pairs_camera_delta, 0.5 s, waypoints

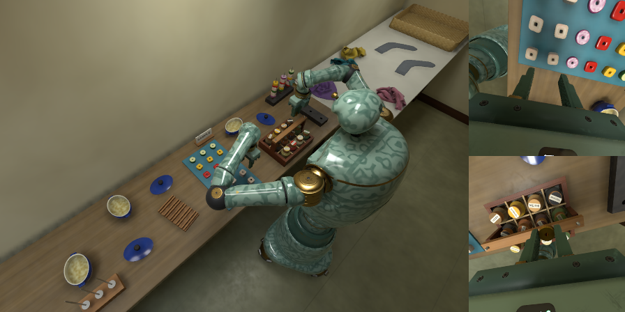R 318 -225 1271, -2 57 82, 77 -51 38, 26. L 57 30 1152, -2 58 81, -69 -60 42, 44. Base. Camera 1958, 2 -58 -82

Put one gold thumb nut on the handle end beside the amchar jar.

R: position x=-102 y=+96 z=-86 rotation rx=+0.1 ry=-18.7 rz=-26.0 grip=-26 | L: position x=+0 y=+0 z=+0
